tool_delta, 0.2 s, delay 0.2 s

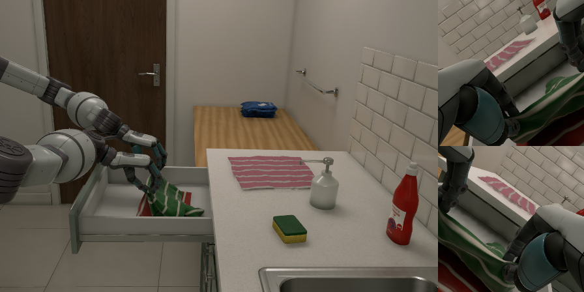R -212 615 1282, 36 93 7, 91 -36 19, 0, tips 22 49 151, 30 69 154, 6 71 153. L -216 611 1449, 37 93 -4, -92 37 10, 1, tips 22 -49 152, 30 -69 154, 6 -72 154. Base. Camera 1503, 2 33 94, 100 -5 0

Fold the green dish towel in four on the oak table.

R494553465510500500500t500505498i500496499m500499499 L495448467491500500499t500494498i499504498m499502499 B500500500
